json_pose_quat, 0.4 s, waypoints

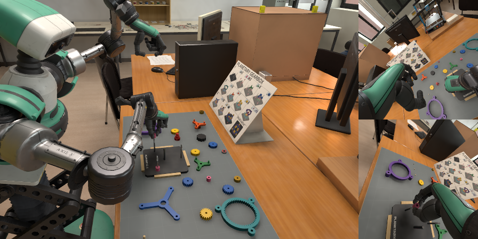R 454 59 840, 0 1 -100, 50 87 1, 7, tips 15 34 124, 24 56 125, 6 56 125, -10 42 56, -22 41 51. L 456 131 1129, 0 0 -100, -100 0 0, 19, tips 17 -23 106, 17 -70 108, 6 -44 74, -10 -40 66, -22 -38 60. Base. Camera 401 -784 1377, 16 86 -49, 98 -17 2
{"right": {"position": [0.454, 0.059, 0.840], "rotation": [0.003, -0.257, -0.966, -0.006], "gripper": 0.007, "thumb": [0.015, 0.034, 0.124], "index": [0.024, 0.056, 0.125], "middle": [0.006, 0.056, 0.125], "ring": [-0.010, 0.042, 0.056], "little": [-0.022, 0.041, 0.051]}, "left": {"position": [0.456, 0.131, 1.129], "rotation": [0.002, 0.707, -0.707, -0.001], "gripper": 0.019, "thumb": [0.017, -0.023, 0.106], "index": [0.017, -0.070, 0.108], "middle": [0.006, -0.044, 0.074], "ring": [-0.010, -0.040, 0.066], "little": [-0.022, -0.038, 0.060]}, "base": [0.000, 0.000, 0.000]}

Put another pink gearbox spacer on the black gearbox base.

{"right": {"position": [0.454, 0.059, 0.831], "rotation": [0.009, -0.257, -0.966, -0.022], "gripper": 0.000, "thumb": [0.017, 0.043, 0.121], "index": [0.023, 0.050, 0.123], "middle": [0.006, 0.052, 0.123], "ring": [-0.011, 0.043, 0.056], "little": [-0.021, 0.041, 0.052]}, "left": {"position": [0.456, 0.130, 1.129], "index": [0.017, -0.071, 0.107], "little": [-0.021, -0.038, 0.060]}}
